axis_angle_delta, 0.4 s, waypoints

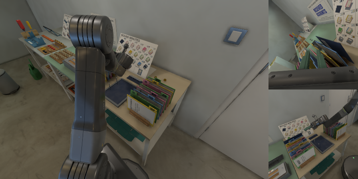R 578 -494 1033, 95 -19 -24, -30 -73 -61, 18. Base. Head -44 45. Camera -111 -59 1462, 50 -49 -71, -70 -72 0

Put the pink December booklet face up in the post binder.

position: -0.2 0.5 -5.6; rotation: -0.68 0.34 0.65 42.9
base: 0.0 0.0 0.0
